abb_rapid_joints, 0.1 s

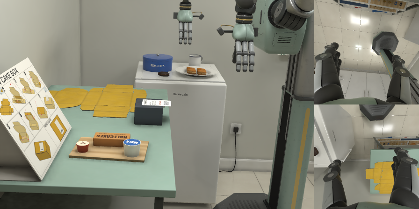R joints 136 37 -122 122 -70 29 79, 446 -189 260, 0 0 -100, 0 100 0, 126, tips 0 -75 145, 23 74 147, 0 74 147, -23 74 147. L joints 17 129 -12 136 -67 31 -137, 311 425 265, 0 0 -100, 0 -100 0, 126, tips 0 76 145, 23 -74 147, 0 -74 147, -23 -74 147. Torso joints 802. Base. Camera 711 1898 559, -7 -95 -30, -100 6 4
T_ROB_R: MoveAbsJ [135.9,37.4,-122.0,121.7,-70.0,29.1,79.3], vmax, fine, tool0;
T_ROB_R: g_MoveTo 126.1;
T_ROB_R: Set_thumb [0.0,-75.3,145.1];
T_ROB_R: Set_index [23.0,73.6,146.7];
T_ROB_R: Set_middle [0.0,73.6,146.7];
T_ROB_R: Set_ring [-23.0,73.6,146.7];
T_ROB_L: MoveAbsJ [17.1,128.6,-11.7,136.3,-67.0,30.8,-137.3], vmax, fine, tool0;
T_ROB_L: g_MoveTo 126.1;
T_ROB_L: Set_thumb [0.0,75.7,144.9];
T_ROB_L: Set_index [23.0,-74.1,146.5];
T_ROB_L: Set_middle [0.0,-74.1,146.5];
T_ROB_L: Set_ring [-23.0,-74.1,146.5];
Set_torso [801.8];
Set_base [0.0,0.0,0.0];

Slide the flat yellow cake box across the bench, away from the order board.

T_ROB_R: MoveAbsJ [135.7,36.9,-121.9,121.2,-70.0,29.2,79.3], vmax, fine, tool0;
T_ROB_L: MoveAbsJ [16.9,128.4,-11.9,135.9,-67.0,30.6,-137.6], vmax, fine, tool0;
Set_base [-8.6,-10.3,-2.4];
